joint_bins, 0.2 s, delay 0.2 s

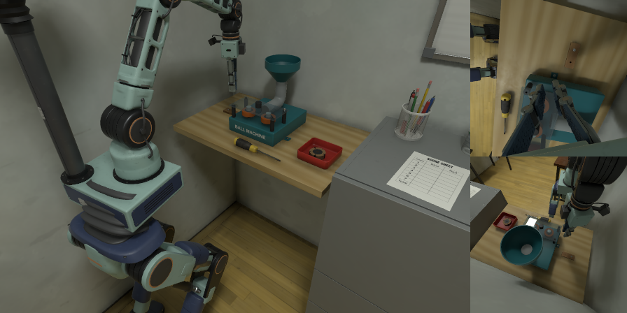R joints 6 25 6 87 -4 68 73, 551 -19 968, 0 -1 -100, 95 31 -1, 18. Torso joints 261. Base. Camera -446 -622 1425, 70 43 -57, 50 -86 -2

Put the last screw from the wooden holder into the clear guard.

121 150 130 113 124 121 124 40 128 128 128 128
